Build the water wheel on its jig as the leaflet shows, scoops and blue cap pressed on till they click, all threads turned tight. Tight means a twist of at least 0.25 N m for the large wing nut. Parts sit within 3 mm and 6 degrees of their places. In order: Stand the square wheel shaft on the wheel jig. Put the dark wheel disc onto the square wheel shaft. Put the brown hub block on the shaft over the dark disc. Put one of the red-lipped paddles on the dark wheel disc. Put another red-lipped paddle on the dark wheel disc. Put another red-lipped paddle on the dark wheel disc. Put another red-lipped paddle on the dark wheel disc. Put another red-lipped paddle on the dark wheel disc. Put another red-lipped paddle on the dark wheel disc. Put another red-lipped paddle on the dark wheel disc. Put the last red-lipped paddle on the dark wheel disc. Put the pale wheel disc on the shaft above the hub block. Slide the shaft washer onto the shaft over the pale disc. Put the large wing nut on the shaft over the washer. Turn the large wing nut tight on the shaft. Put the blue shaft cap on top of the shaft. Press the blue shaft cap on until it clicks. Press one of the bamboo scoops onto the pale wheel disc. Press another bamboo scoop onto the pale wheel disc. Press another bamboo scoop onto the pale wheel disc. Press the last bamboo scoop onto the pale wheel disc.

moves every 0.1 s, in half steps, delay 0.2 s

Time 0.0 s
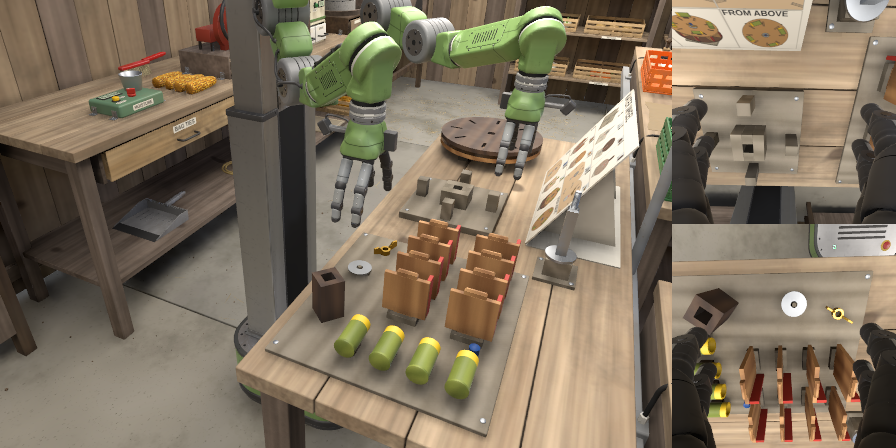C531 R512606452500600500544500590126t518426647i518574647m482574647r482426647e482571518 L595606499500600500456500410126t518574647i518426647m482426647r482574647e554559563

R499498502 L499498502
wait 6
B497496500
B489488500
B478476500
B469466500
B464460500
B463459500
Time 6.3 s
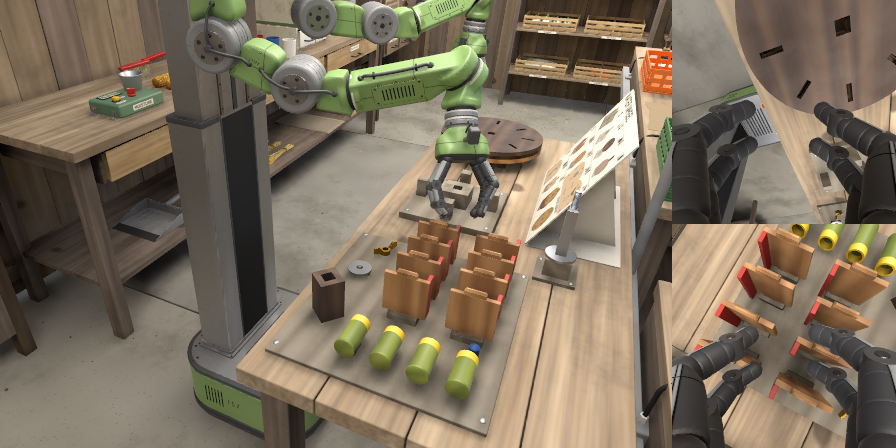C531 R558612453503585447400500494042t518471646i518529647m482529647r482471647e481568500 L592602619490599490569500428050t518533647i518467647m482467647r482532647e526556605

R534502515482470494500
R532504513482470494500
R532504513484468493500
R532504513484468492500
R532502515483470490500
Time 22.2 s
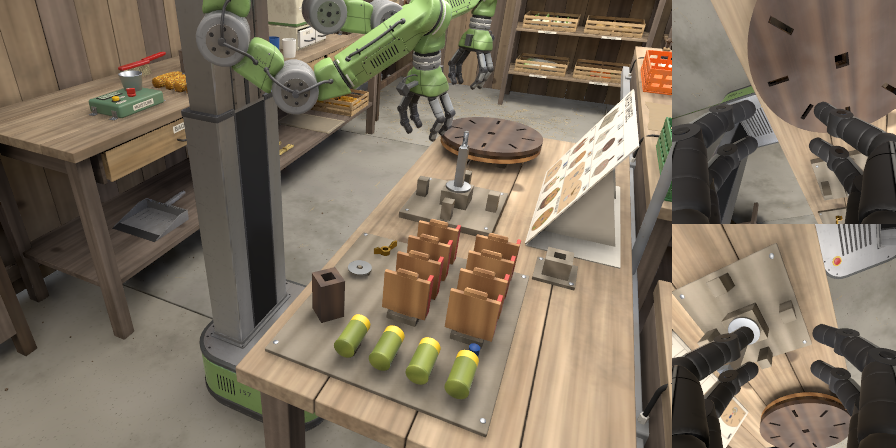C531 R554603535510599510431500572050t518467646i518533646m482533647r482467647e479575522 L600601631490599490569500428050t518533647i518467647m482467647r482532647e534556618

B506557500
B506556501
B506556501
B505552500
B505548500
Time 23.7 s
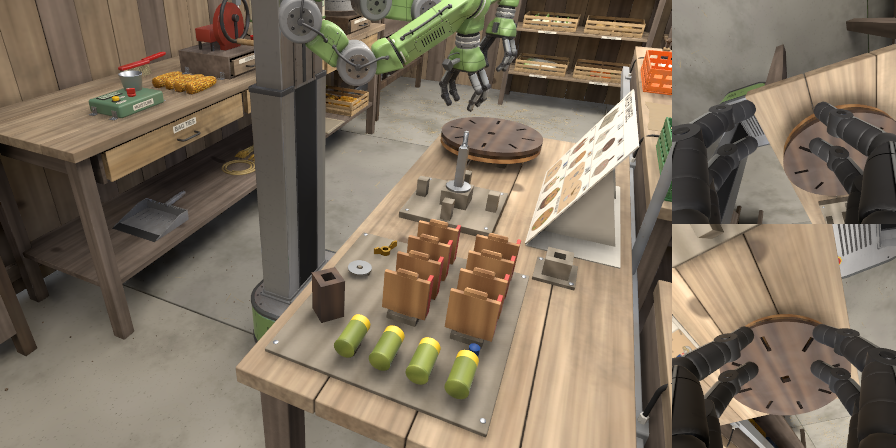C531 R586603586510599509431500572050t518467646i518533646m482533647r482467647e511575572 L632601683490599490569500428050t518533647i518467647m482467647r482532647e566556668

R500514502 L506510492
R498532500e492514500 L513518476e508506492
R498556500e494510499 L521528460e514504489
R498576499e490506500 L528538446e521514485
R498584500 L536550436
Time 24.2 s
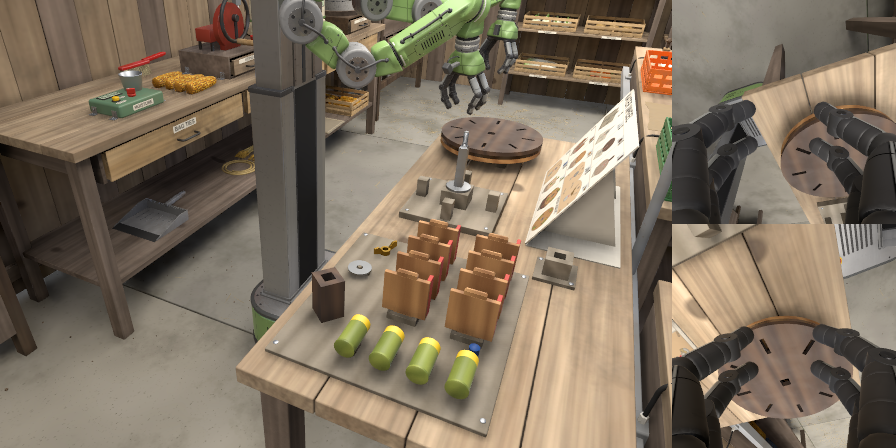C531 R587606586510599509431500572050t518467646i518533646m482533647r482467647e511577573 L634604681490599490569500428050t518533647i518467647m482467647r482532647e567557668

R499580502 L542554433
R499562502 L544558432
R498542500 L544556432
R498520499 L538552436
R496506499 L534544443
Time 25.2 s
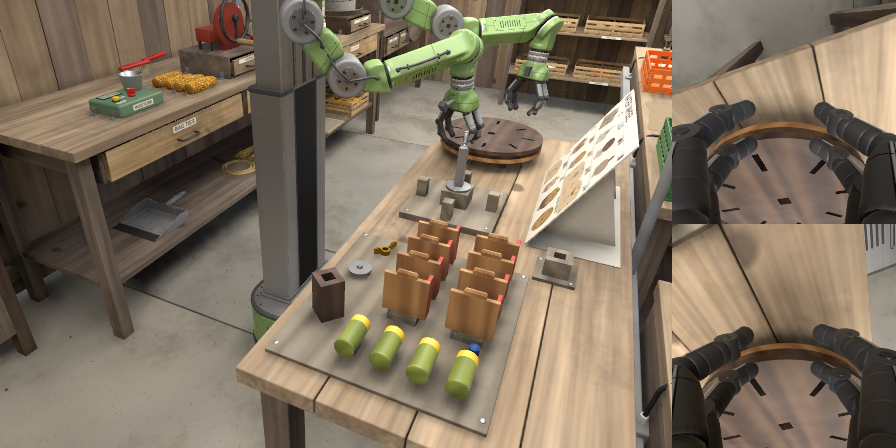C531 R587629586510599509431500572050t518467646i518533646m482533647r482467647e505582572 L654629650489599490569500428050t518533647i518467647m482467647r482532647e583565658

hold
hold
R500512498 L492510494
R502526500500502500500 L489522490
R502538500 L489534490
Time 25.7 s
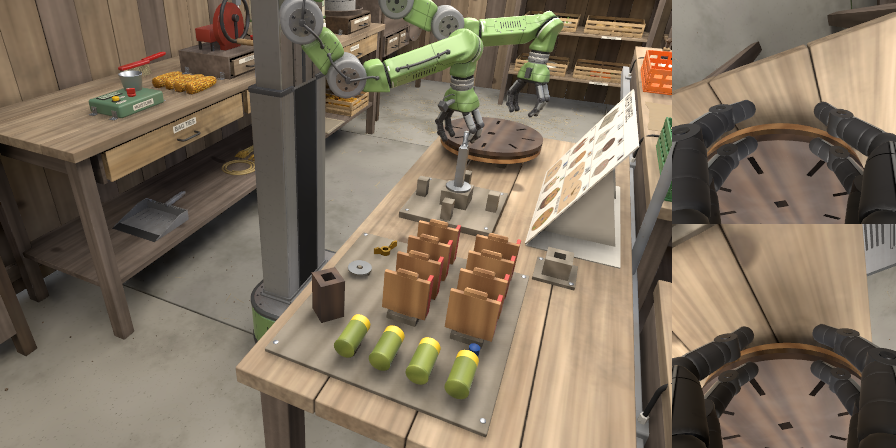C531 R587629587510599509431500572050t518467646i518533646m482533647r482467647e505582572 L654629650490599490569500428050t518533647i518467647m482467647r482532647e583565658

R500542502501500498500 L490538492
R500534502 L492532494
R500520502 L493520496
R503508503 L490508494
R506502507 L488500493
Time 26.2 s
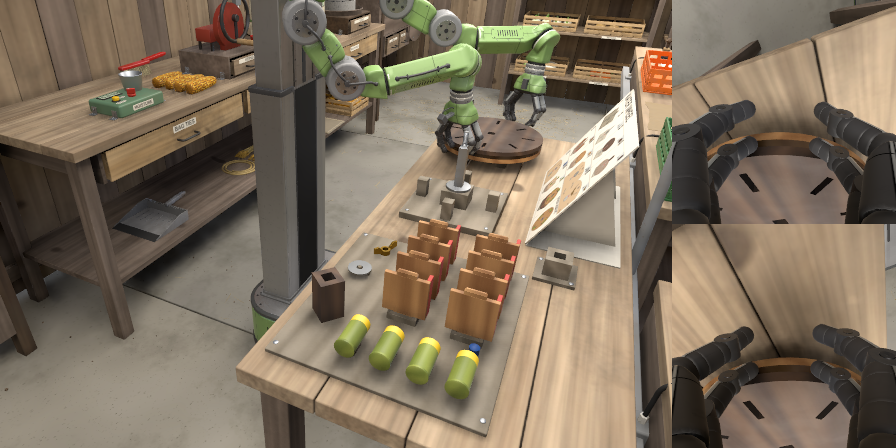C531 R588638587510599510431500573050t518467646i518533646m482533647r482467647e505584572 L652638648490599490569500428050t518533647i518467647m482467647r482532647e582568657

R508498508 L488498491
R506498507 L489498490
L489500490
R505496505
Lm500499500
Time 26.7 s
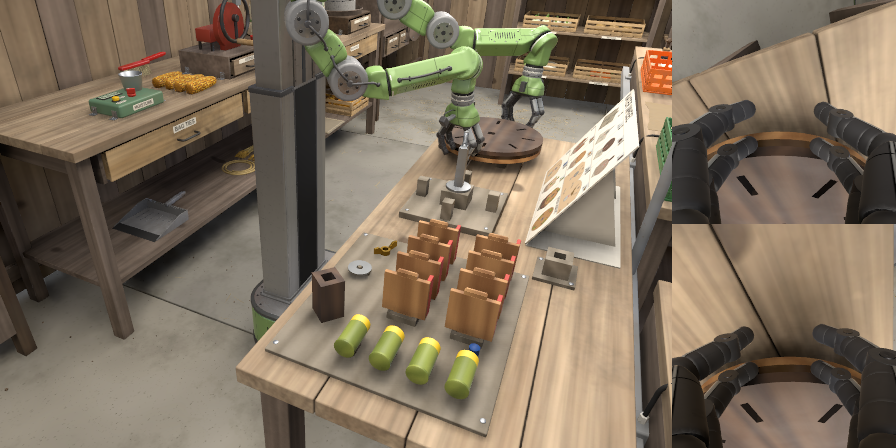C531 R589640588510599510431500572050t518467646i518533646m482533646r482467647e506584572 L651639647491599491569500428050t518533647i518467647m482467647r482533647e580569656

hold
L490498492
R503484505 L490488492
R505472505 L490478492
R506458501 L489464488
R504448491 L489456478
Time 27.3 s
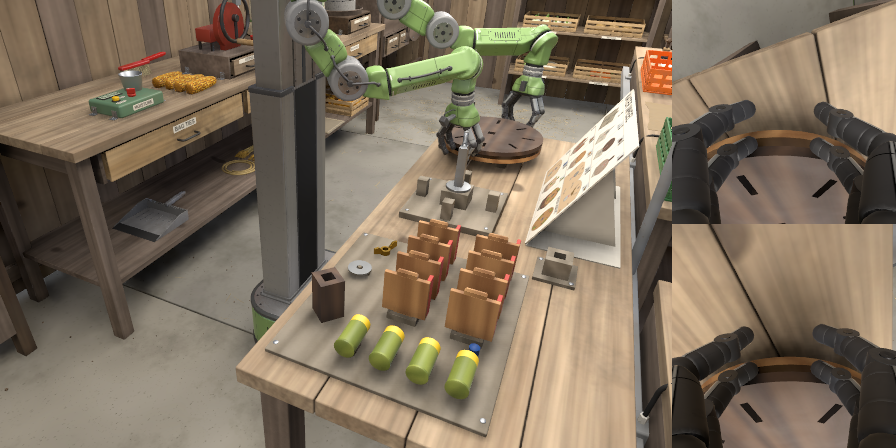C531 R589638588510599510431500572050t518467646i518533646m482533647r482467646e507584573 L651637647491599491569500428050t518533647i518467647m482467647r482533647e579569656

R504436472 L488444460m500499500
R502430454 L488438441
R500432440 L486438425
R498438431 L483444418
R495442427 L482448414
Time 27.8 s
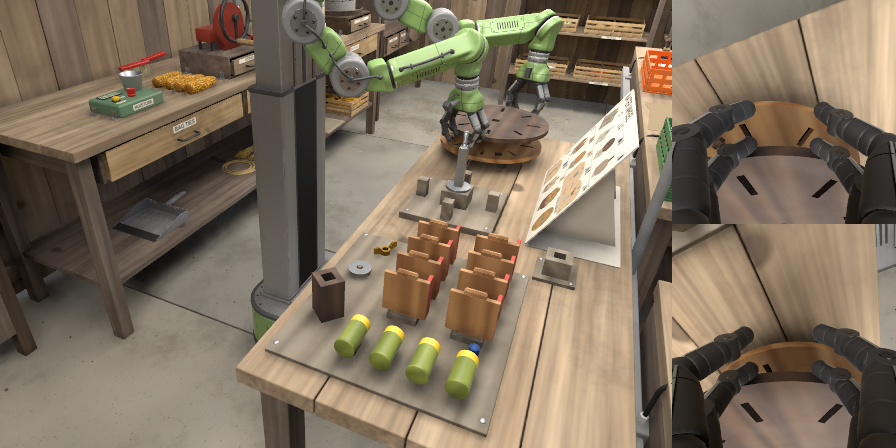C531 R589626582510599509431500572050t518467646i518533646m482533647r482467646e507581571 L651625641491599491569500428050t518533647i518467647m482467647r482533647e579566654

R493446426 L479452410
R488450425 L475454409
R486452423 L472458408
R482458422r500499500 L468462409r500500499
R480460423 L466464407
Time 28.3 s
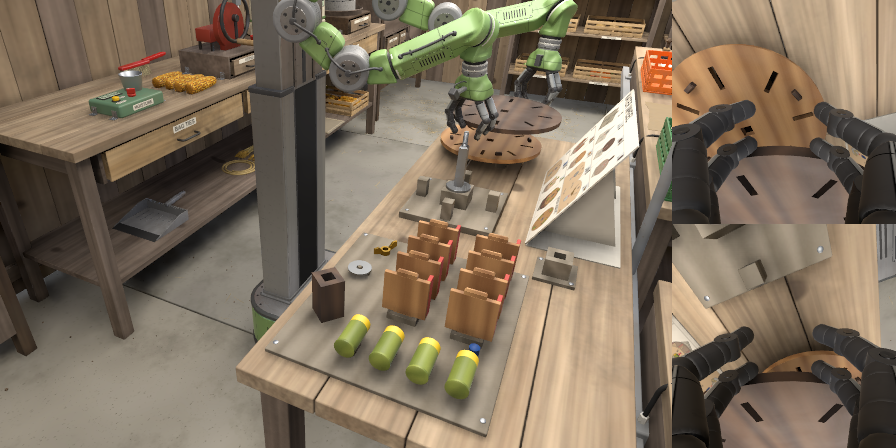C531 R587613561510599510431500572050t518467646i518533646m482533647r482467646e508576567 L648612620491599491569500428050t518533647i518467647m482467647r482533647e580561645

R475464422 L462466408
R471466422 L458468409m500498500
R468468423m500499499 L454472408
R464470426 L450474411r500500501
R458476428r500499501 L446478412
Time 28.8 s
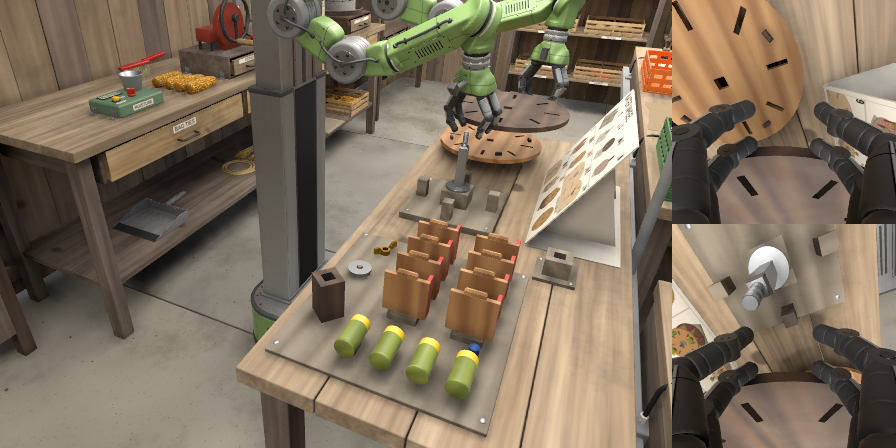C531 R580604538510599510431500572050t518467646i518533646m482533647r482467646e508570561 L642603598491599491569500428050t518533647i518467647m482467646r482533646e579557636

R455480431m500499500 L443480415
R451482431 L436484419
R446484435 L432486421m500498501
R441488440 L427490425
R436494445 L422494432
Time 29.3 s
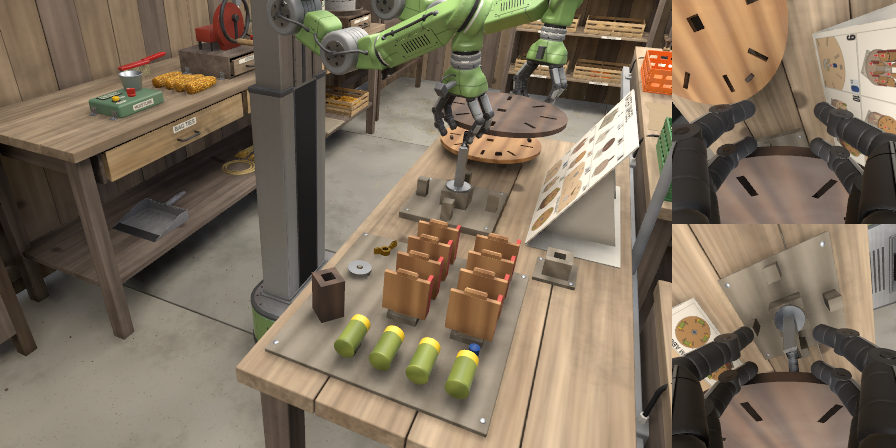C531 R568599517510599510431500572050t518467646i518533646m482533646r482467647e505564556 L630598576491599491569500428050t518533647i518467647m482467646r482533647e575556626

R434500454 L418500441
R436502464r500500499 L420502449
R447506477m500499501 L434504464
R465506492e487486505 L449506477e488510495
R484504502 L471504488
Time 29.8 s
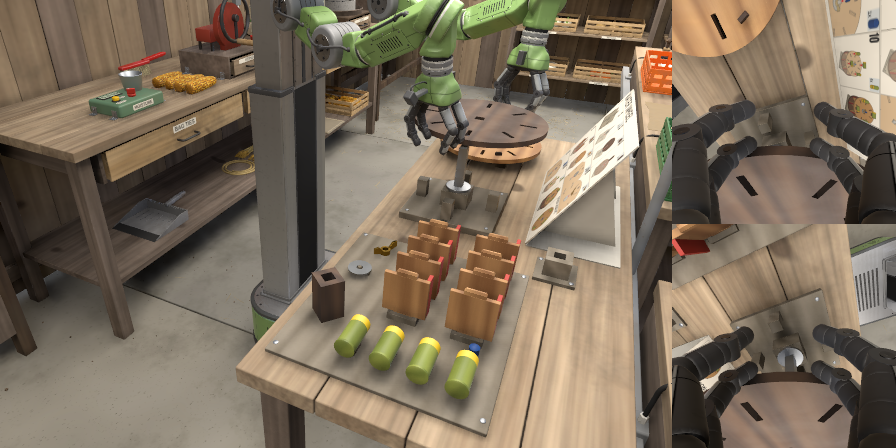C531 R550598501511599509431500572050t518467646i518533646m482533646r482467647e500560554 L612598560491599491569500428050t518533647i518467647m482467647r482533647e567558620

Lm500499500
L489498496
L491496496
Lr500500499
R504498509 L489498496
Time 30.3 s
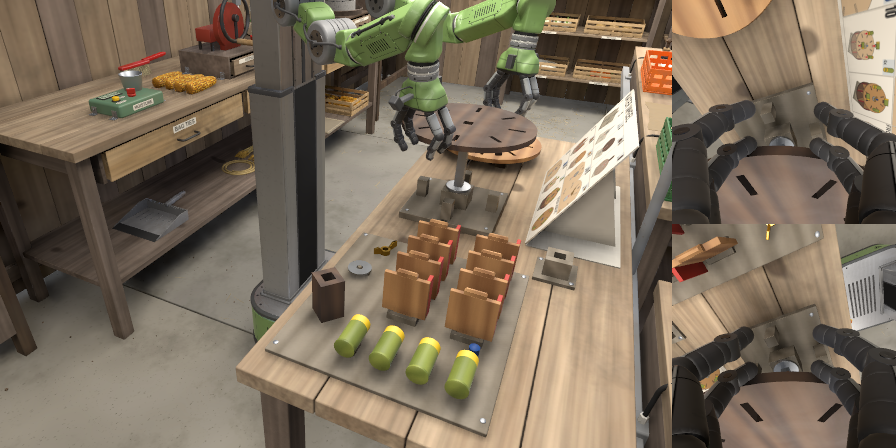C531 R545600499510599509431500572050t518467646i518533646m482533647r482467646e498559555 L607599557491599491569500428050t518533647i518467647m482467647r482533647e564560619

R504508509m500499499 L489508496
R504522509 L489520496
R504532509 L489528498m500499499
R504534509504502499500r500500501 L489530498500500502500
R507528511 L491526496
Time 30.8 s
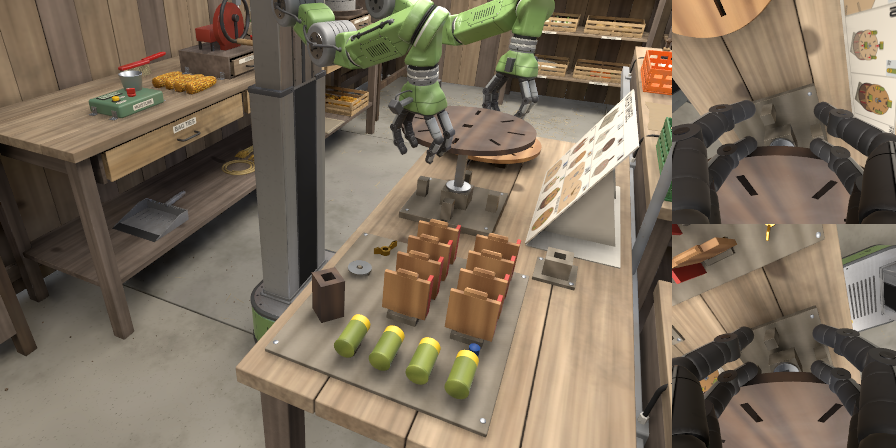C531 R545603498510599509431500572050t518467646i518533646m482533646r482467646e497562555 L606603557491599491569500428050t518533647i518467647m482467647r482533646e564562620

R504522509 L491520496r500500501
R504516509r500501500 L491516496m500498501
R505512511 L491512498
R505518511m500499500 L491516498
R507528511 L491528498
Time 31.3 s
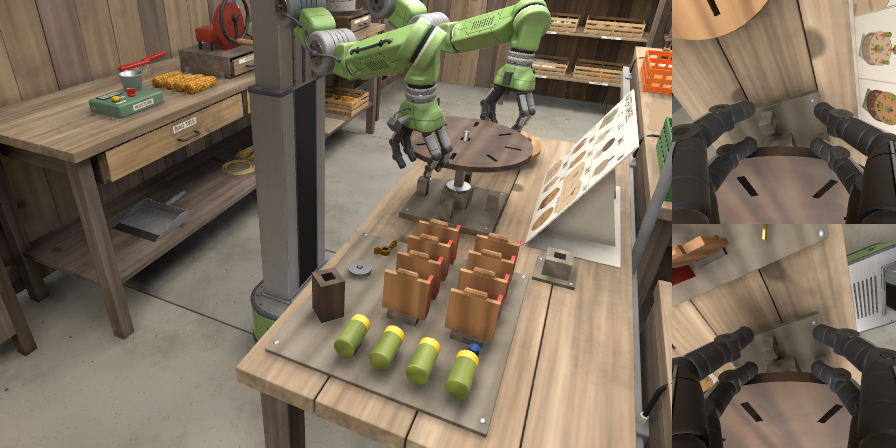C531 R545610498510599510431499572050t518467646i518533646m482533646r482467647e497565555 L606609557490599492569501428050t518533647i518467647m482467646r482533647e564564620

R506544509 L491544496
R506558509 L491558496
R504564509 L491564496
R504564509r500500499 L491562496
R505558511 L491558496
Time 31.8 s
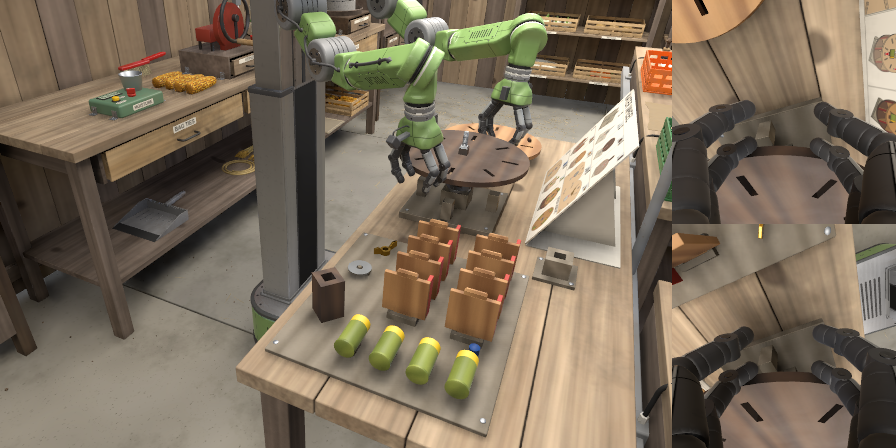C531 R545620498510599510431499572050t518467646i518533646m482533646r482467647e497570556 L606620557490599492569501428050t518533647i518467647m482467646r482533647e563568621

R505548511 L491550498
R504534509m500498500 L491534498
R506520509 L491520496r500500499
R506508509r500501500
hold
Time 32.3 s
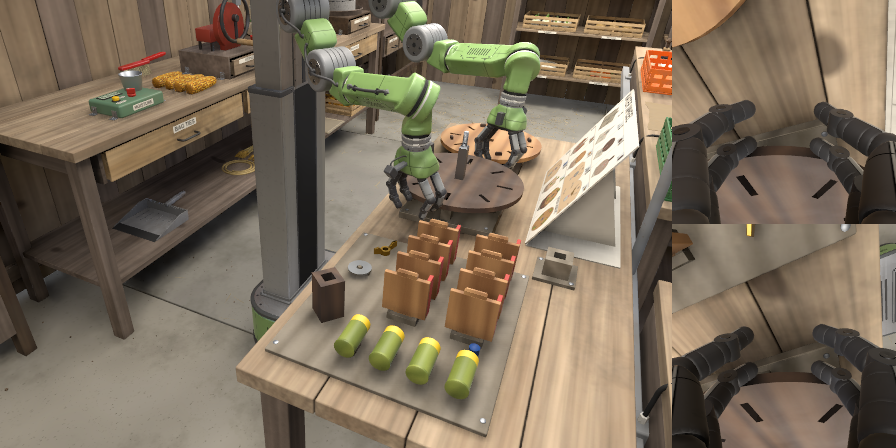C531 R545635499510599511431499572050t518467646i518533646m482533646r482467646e496575557 L606634557490599492569501428050t518533647i518467647m482467647r482533647e562572622

hold
hold
R497498503 L499498504
R488496495t500497500i500504500m500501500r500497500 L510498514
R480494484498504500500t500496500m500503500r500496500 L521496526r500499501
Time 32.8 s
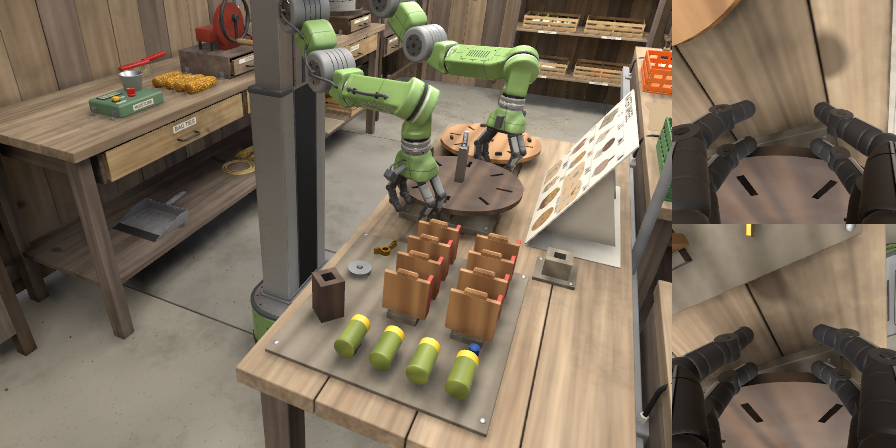C531 R545637498510599510431499572050t518467646i518533646m482533647r482467646e496576557 L606636557490599492569501428050t518533647i518467647m482467647r482533646e562572622

R472492476497508503500m500504500 L528494541m500501500r500500501
R461480466497516505500 L533488562
R453464458495522505500 L536482582
R452446452492526508500 L531478595
R452432452492528510500 L524472603
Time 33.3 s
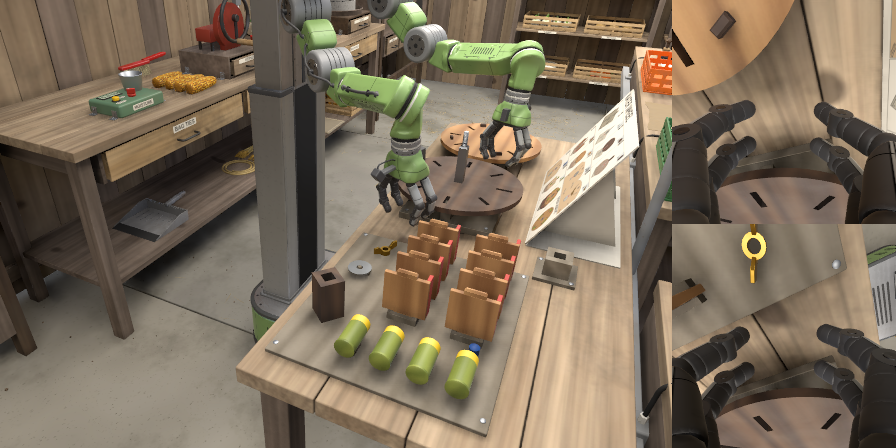C531 R537634491509599508438499578057t518463646i518536646m482536647r482463646e496575555 L613634568490599491569501428050t518533647i518467647m482466647r482533647e564573626

R459430456494526510500 L521470606
R467434463496524509500 L519470606
R477448473496518507500 L517468607
R486464483497512507500 L515468607
R492480492 L515468607
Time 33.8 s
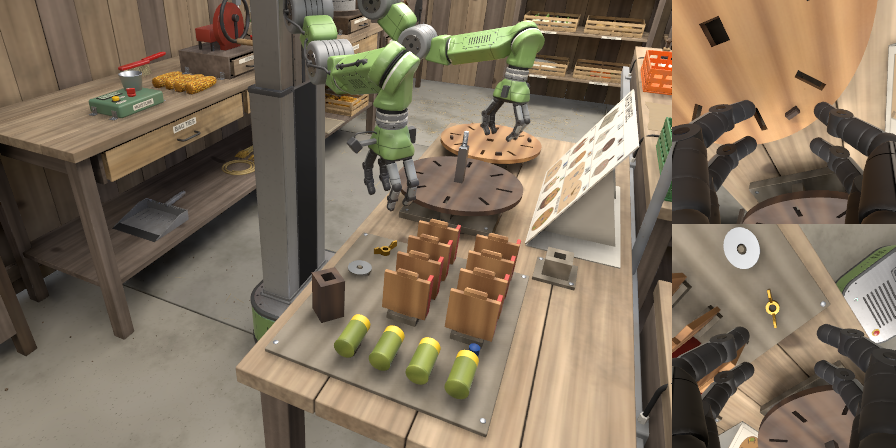C531 R526617479503600501458500591058t518463646i518536646m482536646r482463646e496569549 L619626596490599490569500428050t518533647i518467647m482467647r482533647e560576640

L515466607500502500500
L513466606
L513466606
L513468606502500501500
L513468606
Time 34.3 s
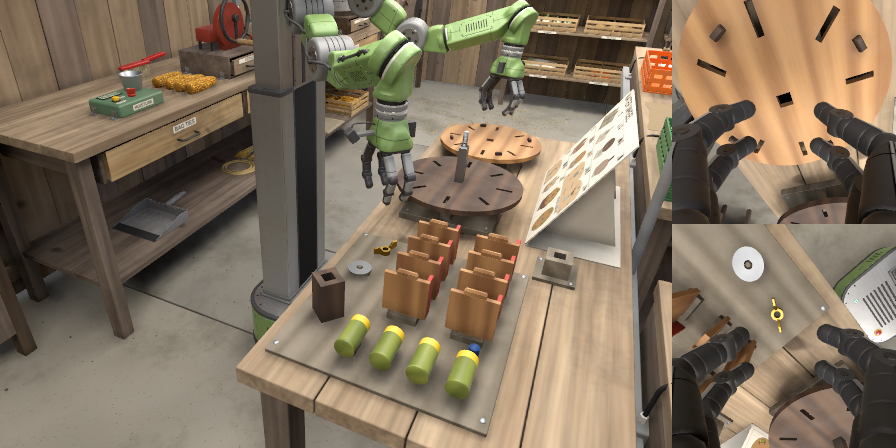C531 R525614477500600500461500592058t518463646i518536646m482536646r482463646e497567547 L623618624491599490569499427050t518533647i518467647m482467647r482533647e557573651

L513466606
L513466608
L513466608
L512468604
L513468598
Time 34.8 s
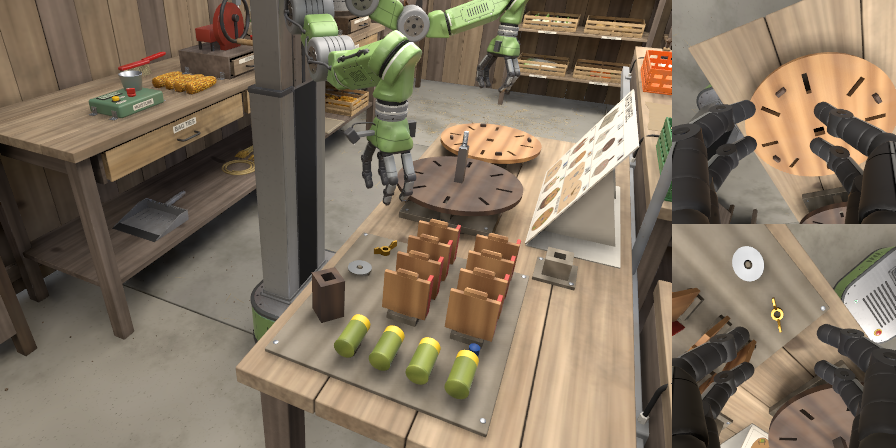C531 R525614477500600500461500592058t518463646i518536646m482536646r482463646e497567547 L627608656490599490569500428050t518533647i518467647m482467647r482533647e558563659

L513472589
L510478570
L505486548
L502492524
hold
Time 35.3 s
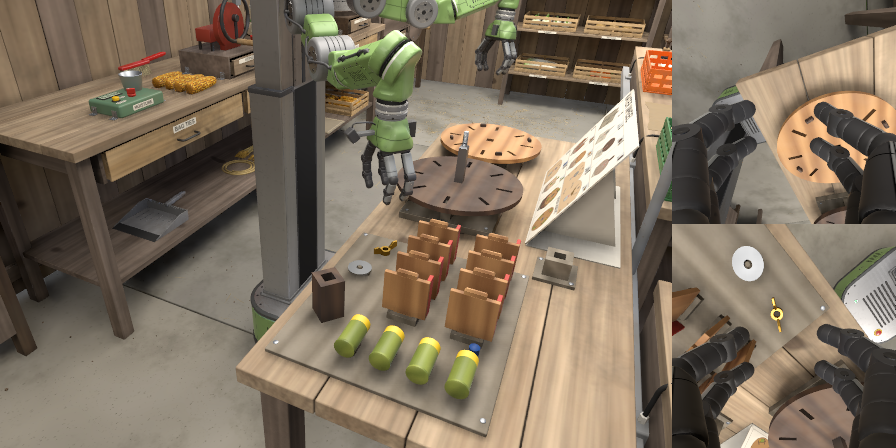C531 R525613477500600500461500592058t518463646i518536646m482536646r482463646e497567547 L630602676490599490569500427050t518533647i518467647m482467647r482533647e563556666

L498498500
hold
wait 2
R499498502
L499500502
R500500502
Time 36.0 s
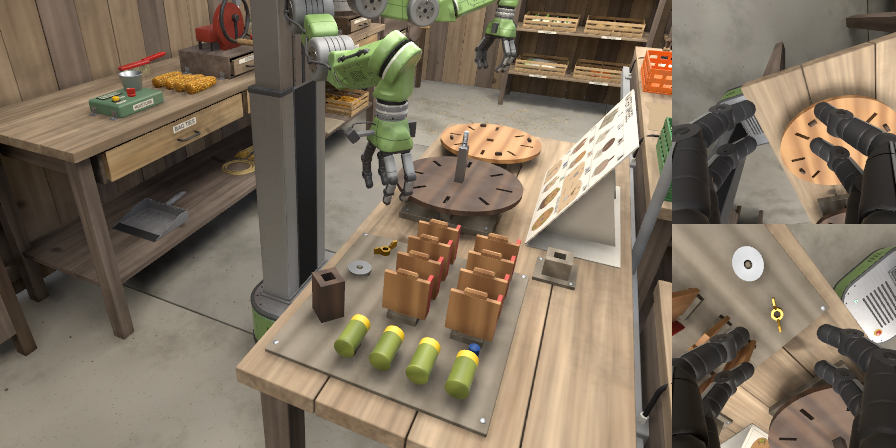C531 R525614477500600500461500592058t518463646i518536646m482536646r482463646e497567547 L631601677490599491569500427050t518533647i518467647m482467647r482533647e563556666

hold
hold
hold
B500497500
B500489500
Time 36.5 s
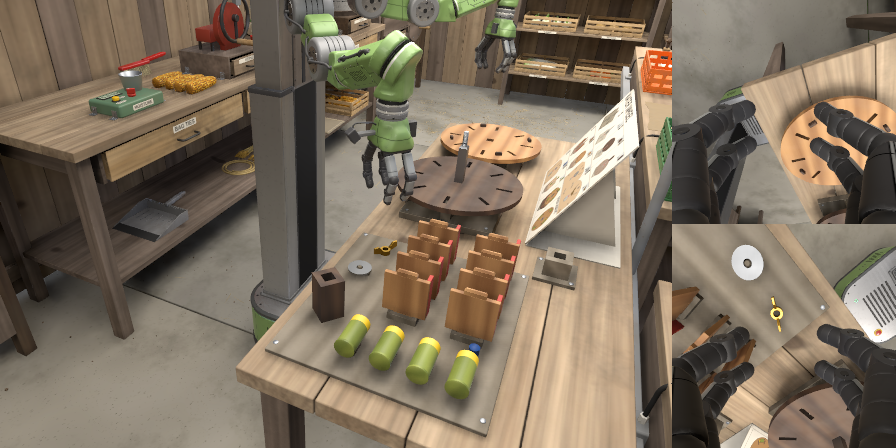C531 R525614477500600500461500592058t518463646i518536646m482536646r482463646e497567547 L631601678490599491569500427050t518533647i518467647m482467647r482533647e564556666

B499477500
B498465500
B498456500
B498449500
B498444500
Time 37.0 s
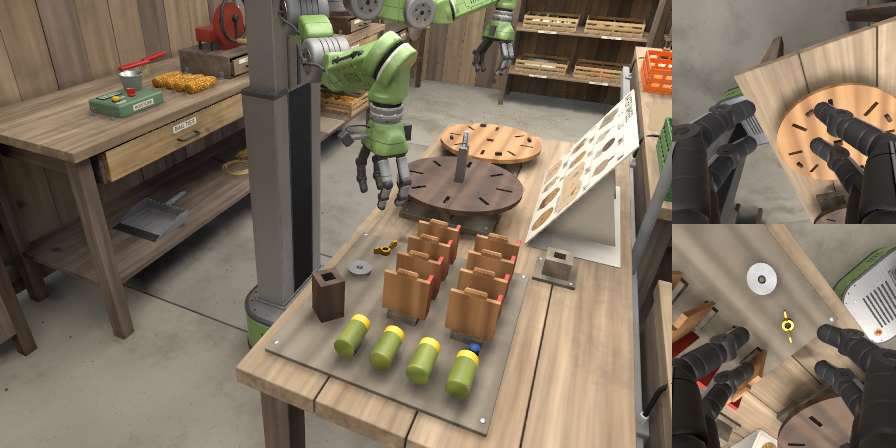C531 R521613469500600500461500592058t518463646i518536646m482536646r482463646e492567539 L626602669490599490569500427050t518533647i518467647m482467647r482533647e559556658

B498441500
B498443500
B498447500
B498453500
B498460500
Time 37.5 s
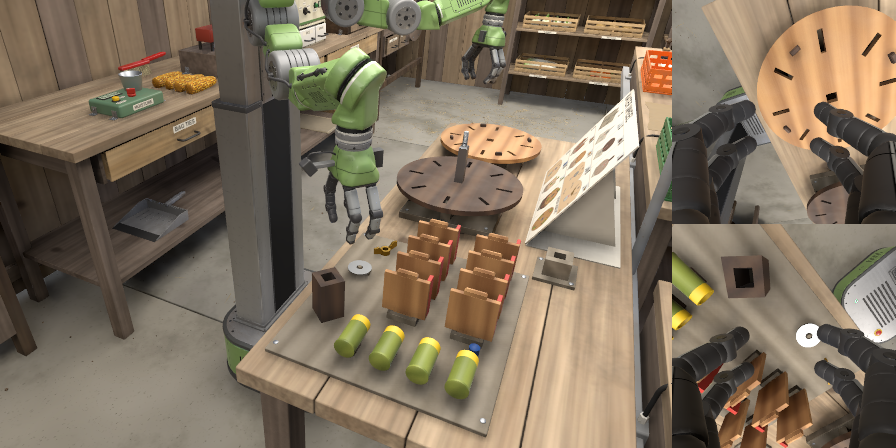C531 R505614440500600500461500592058t518463646i518536646m482536646r482463646e478567513 L610601641490599491569500427050t518533647i518467647m482467647r482533647e545556632

R499496506 B499470500
B499482500
B500493500
hold
hold
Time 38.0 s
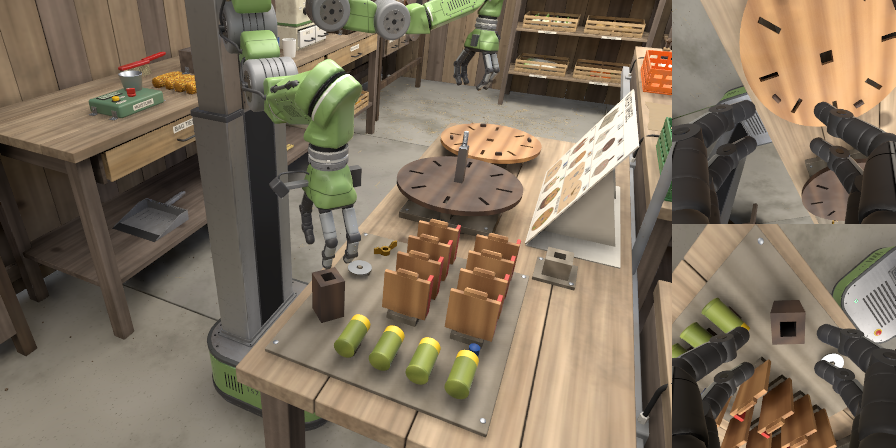C531 R497614425500600501461500592058t518463646i518536646m482536646r482463646e469567496 L602601625490599491569500427050t518533647i518467647m482467647r482533647e536556615

hold
hold
hold
R493514496
R493526497
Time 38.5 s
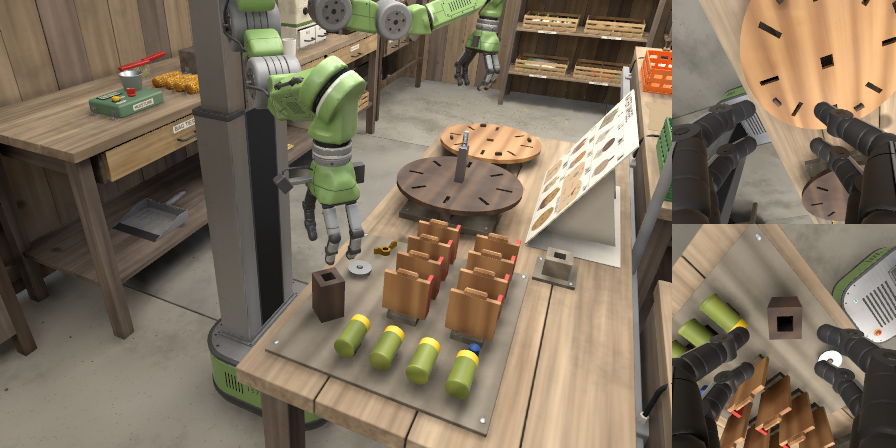C531 R498613427500600500461500592058t518463646i518536646m482536646r482463646e469567496 L603602627490599491569500427050t518533647i518467647m482467647r482533647e536556615

R496528499
R497526503
R497516503
hold
hold
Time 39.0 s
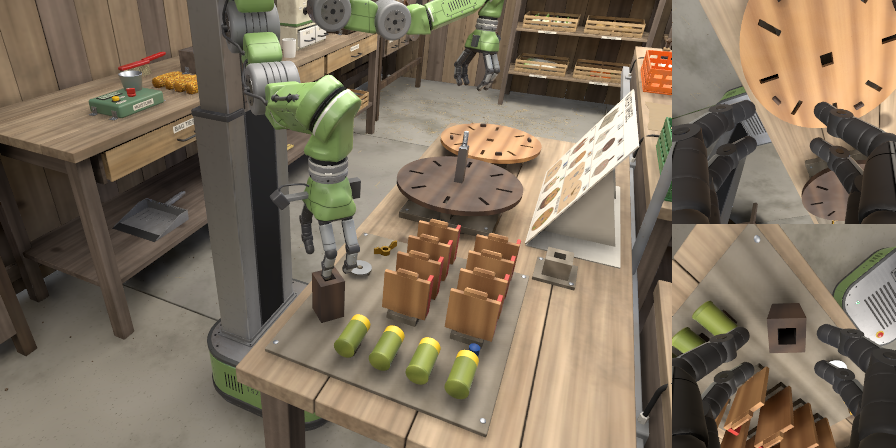C531 R497620426500600500461500592058t518463646i518536646m482536646r482463646e468569496 L603601626490599491569500427050t518533647i518467647m482467647r482533647e536556615

R499514502
R499532504
R499544506
R501548504
R499544502
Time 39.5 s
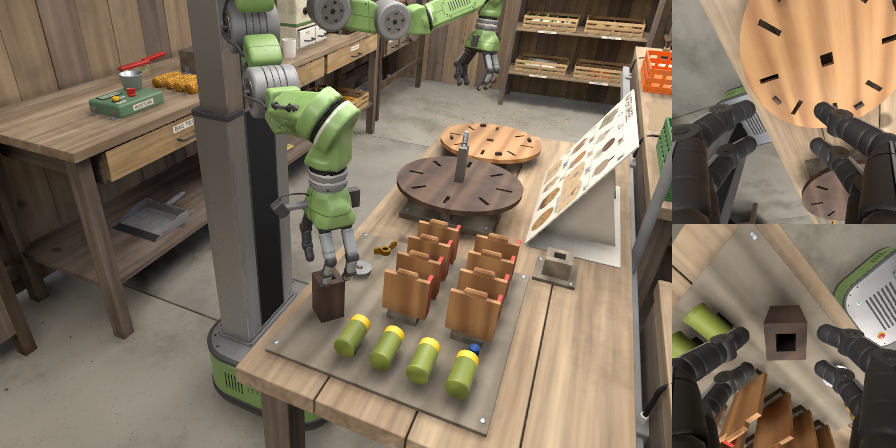C531 R497625426500600500461500592058t518463646i518536646m482536646r482463646e468571497 L603601626490599491569500427050t518533647i518467647m482467647r482533647e536556615

R499534502
R498518500
R498506500
hold
Rt500503500i500497500m500497500r500503500
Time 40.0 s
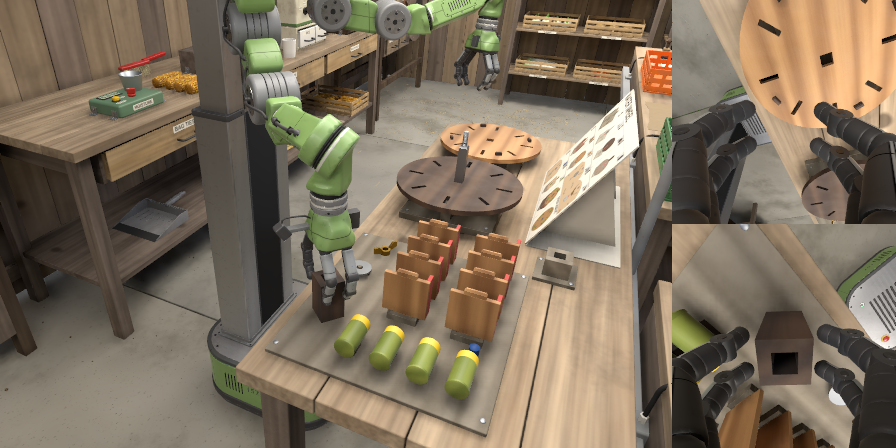C531 R497634427500600500461500592058t518463646i518536646m482536646r482463646e468575498 L603601626490599491569500427050t518533647i518467647m482467647r482533647e536556615

Rt500508500i500492500m500492500r500508500
Rt500503500i500495500m500495500r500505500
Rt500514497i500479495m500479495r500521495
Rt500504500i500497500m500497500r500503500
Rt501500500i500500501m500499500
Rt500511498i500484496m500483496r500517496
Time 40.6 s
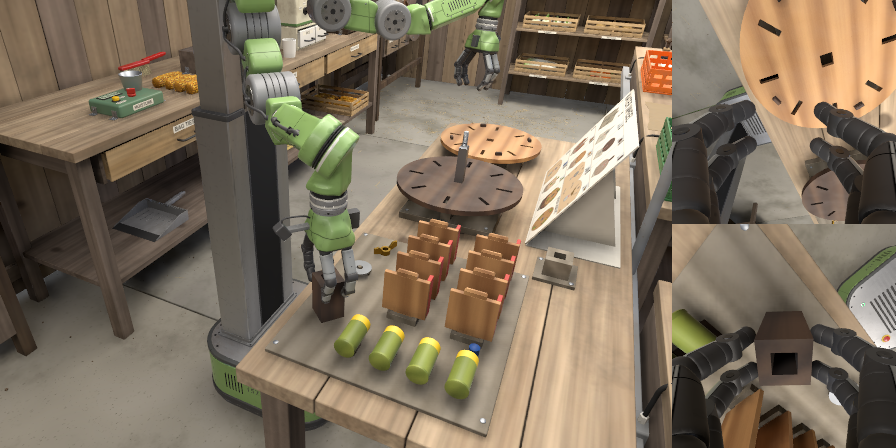C531 R497634427500600500461500592041t518470646i518528646m482528646r482471646e468575498 L603601626490599491569500427050t518533647i518467647m482467647r482533647e536556615

Rt500522493i500468488m500468488r500532488
Rt500527490i500462483m500462483r500538483
Rt500523491i500466485m500466485r500534485
Rt500520493i500470488m500470488r500530489
Rt500518494i500473490m500473490r500527490
Rt500517495i500475491m500474491r500526491
Rt500516495i500476491m500475491r500525492
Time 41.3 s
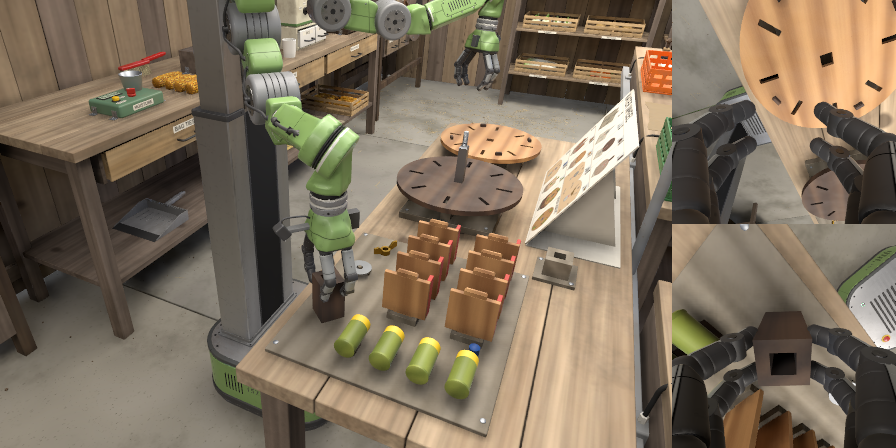C531 R497634427500600500461500592038t518472646i518526646m482527646r482473646e468575498 L603601626490599491569500427050t518533647i518467647m482467647r482533647e536556615

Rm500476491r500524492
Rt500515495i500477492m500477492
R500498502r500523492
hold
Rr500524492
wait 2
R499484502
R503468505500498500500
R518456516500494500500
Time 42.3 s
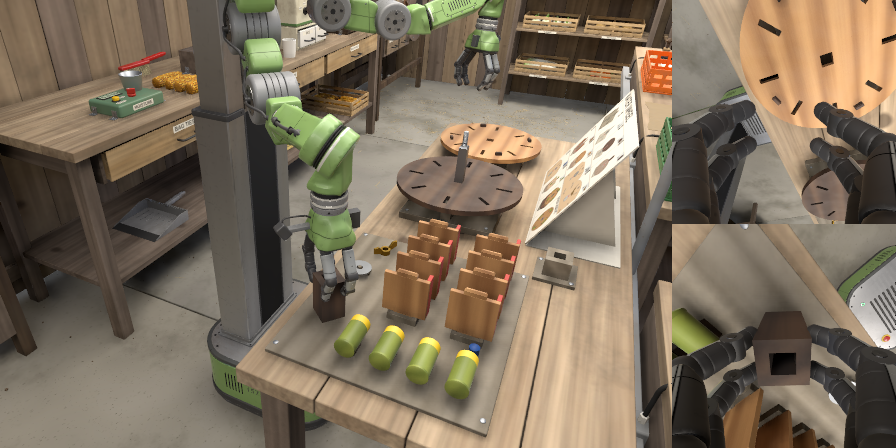C531 R497634427500600500461500592038t518472646i518526646m482527646r482472646e468575498 L603601626490599491569500427050t518533647i518467647m482467647r482533647e536556615

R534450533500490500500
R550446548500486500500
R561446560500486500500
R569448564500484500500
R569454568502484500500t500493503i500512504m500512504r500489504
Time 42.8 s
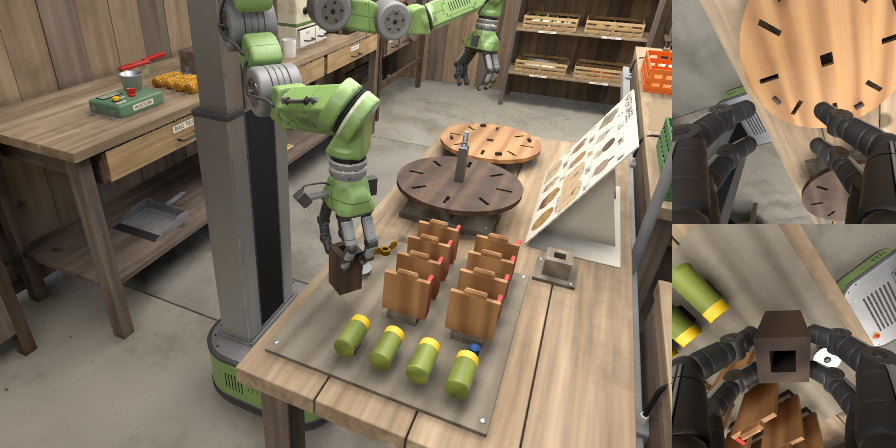C531 R506621435500600500453500589034t518474646i518524646m482524646r482475645e469572501 L603601626490599491569500427050t518533647i518467647m482467647r482533647e536556615

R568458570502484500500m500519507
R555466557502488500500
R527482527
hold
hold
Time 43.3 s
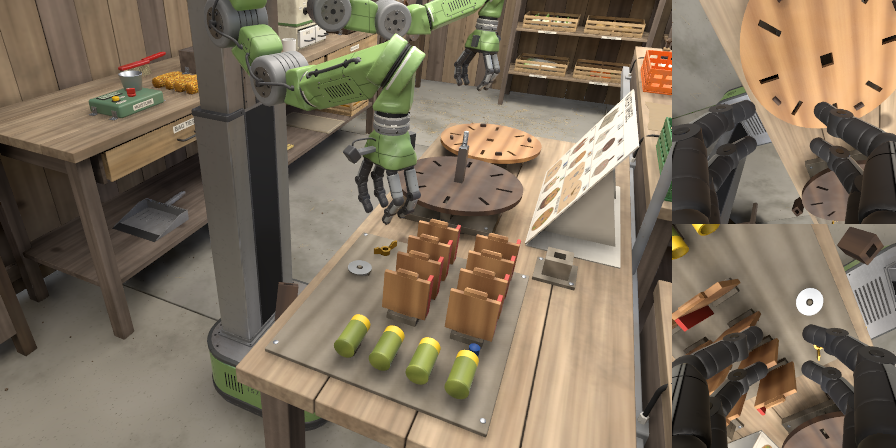C531 R523610451500600499443501582034t518475646i518525646m482525646r482475646e471567506 L603601627490599491569500427050t518533647i518467647m482467647r482533647e536556615

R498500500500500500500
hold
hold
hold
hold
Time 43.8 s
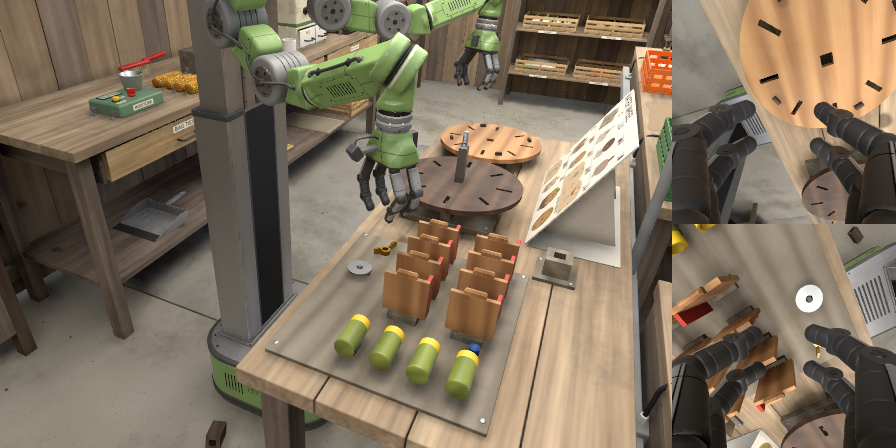C531 R523610452500600500443500582036t518474646i518526647m482526647r482474646e472567506 L603601626490599491569500427050t518533647i518467647m482467647r482533647e536556615

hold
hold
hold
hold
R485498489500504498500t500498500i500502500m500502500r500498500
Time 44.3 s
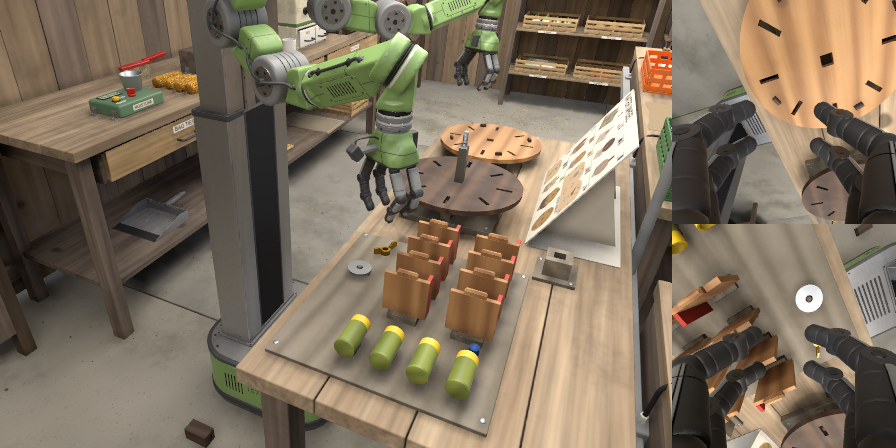C531 R523610452500600500443500582036t518474646i518526647m482526647r482474646e472567506 L603601626490599491569500427050t518533647i518467647m482467647r482533647e536556615

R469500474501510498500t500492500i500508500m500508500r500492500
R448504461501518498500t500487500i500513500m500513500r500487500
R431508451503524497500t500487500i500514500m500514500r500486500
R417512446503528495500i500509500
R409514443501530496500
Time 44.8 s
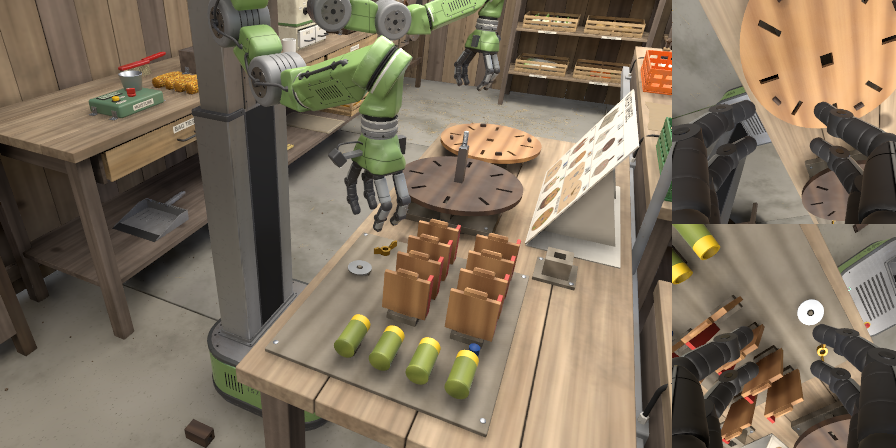C531 R515611445502600501451500587055t518464646i518535647m482535647r482465647e470567505 L603601627490599491569500427050t518533647i518467647m482467647r482533647e536556615

R404514449501530496500
R403514453501530494500
R400516460501530496500
R399516464501530496500
R397518471499532496500
